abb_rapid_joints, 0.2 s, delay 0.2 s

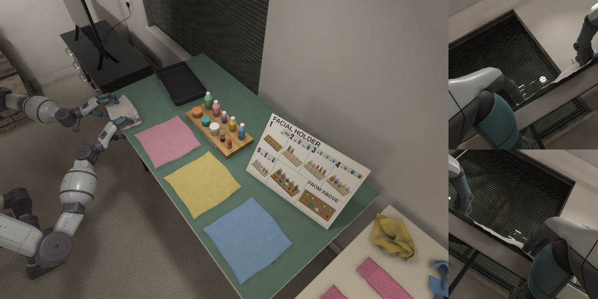R joints 70 43 -57 113 -42 -47 88, 831 -95 -19, 84 14 -53, 52 10 85, 66, tips 21 14 153, 30 101 155, 6 101 155. L joints 77 45 -66 112 -42 -50 94, 834 100 -19, 84 -14 -53, -52 9 -85, 65, tips 21 -15 153, 30 -101 155, 6 -101 155. Torso joints 281. Base. Camera 664 -1179 1054, 36 48 -80, 79 -61 -1
T_ROB_R: MoveAbsJ [70.1,42.6,-57.4,112.7,-42.1,-46.6,88.5], vmax, fine, tool0;
T_ROB_R: g_MoveTo 66.3;
T_ROB_R: Set_thumb [21.2,14.5,153.3];
T_ROB_R: Set_index [30.0,101.1,154.8];
T_ROB_R: Set_middle [6.0,101.2,154.5];
T_ROB_L: MoveAbsJ [76.7,45.4,-65.7,112.4,-42.3,-50.2,94.4], vmax, fine, tool0;
T_ROB_L: g_MoveTo 65.3;
T_ROB_L: Set_thumb [21.2,-15.1,153.0];
T_ROB_L: Set_index [30.0,-100.8,154.6];
T_ROB_L: Set_middle [5.5,-100.9,154.6];
Set_torso [280.5];
Set_base [0.0,0.0,0.0];

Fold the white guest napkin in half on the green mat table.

T_ROB_R: MoveAbsJ [69.6,43.6,-57.0,115.9,-40.5,-48.3,86.5], vmax, fine, tool0;
T_ROB_R: Set_thumb [21.3,14.4,153.3];
T_ROB_R: Set_index [30.0,101.2,154.7];
T_ROB_R: Set_middle [6.1,100.8,154.7];
T_ROB_L: MoveAbsJ [76.4,46.3,-65.2,115.2,-40.9,-51.4,92.6], vmax, fine, tool0;
T_ROB_L: g_MoveTo 65.5;
T_ROB_L: Set_thumb [21.2,-15.0,153.0];
T_ROB_L: Set_index [30.0,-100.9,154.6];
T_ROB_L: Set_middle [5.4,-100.4,154.3];
Set_base [-0.1,0.0,0.0];
